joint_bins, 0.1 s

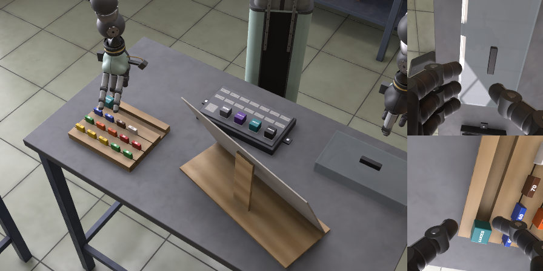R joints 87 78 -111 101 -64 -6 121, 429 -483 960, 4 0 -100, 99 -15 4, 37, tips 0 -28 145, 23 102 129, 0 26 147, -23 103 129. L joints 104 33 -123 82 -70 17 -70, 587 277 1056, -6 3 -100, 89 -45 -7, 29, tips 0 24 145, 23 -23 147, 0 -23 147, -23 -23 147. Torso joints 892. Base. Camera 1553 -99 2075, -65 -8 -76, -11 99 -1

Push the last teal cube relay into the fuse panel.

125 129 129 121 130 130 138 74 128 128 128 128 128 128 128 128 128 128 128 128 128 128 128 128 128 128 128 60 128 128 128 128 128 128 128 128 128 128 128 128 128 128 128 128
